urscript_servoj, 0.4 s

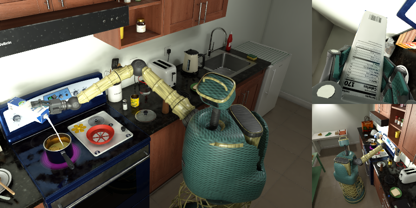R joints 130 46 38 89 -46 26 68, 1025 -340 313, 94 32 12, 15 -8 -98, 67. Torso joints 564. Base. Camera 587 1015 1224, -17 -81 -57, -98 19 2
servoj([2.2734, 0.8056, 0.6608, 1.5460, -0.8098, 0.4456, 1.1908])
rq_move(104)
set_torso([0.564])
set_base([0.000, 0.000, 0.0000])

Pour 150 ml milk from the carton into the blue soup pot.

servoj([2.3486, 0.7766, 0.6309, 1.5227, -0.6551, 0.2609, 1.2511])
rq_move(110)
